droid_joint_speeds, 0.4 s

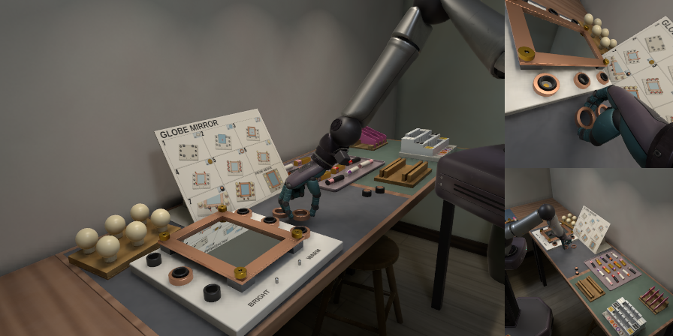R joints -3 59 37 108 9 -4 -67, 411 330 33, 0 0 -100, 27 96 0, 40, tips 15 18 124, 24 74 125, 6 74 125, -10 41 61, -21 40 55. Torso joints 731. Base. Camera -394 640 436, 93 -22 -31, -24 -97 -6

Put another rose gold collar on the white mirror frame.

[-0.77, -0.31, -0.33, -0.24, 0.33, 0.18, 0.36, 0.73, 0.000, 0.000, 0.000, 0.000, 0.000, 0.000, 0.000, 0.000, 0.000, 0.000, 0.001, -0.008, -0.001, 0.000, -0.005, 0.000, 0.000, 0.000, 0.000]
